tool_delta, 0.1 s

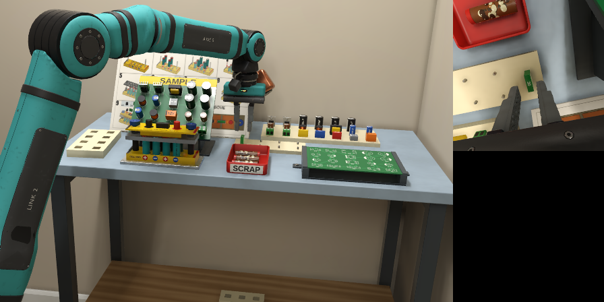R 59 403 1427, 0 100 0, -99 0 13, 24. Camera 1312, 1 32 95, 100 -3 0

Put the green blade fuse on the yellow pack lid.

R501501505500500500500
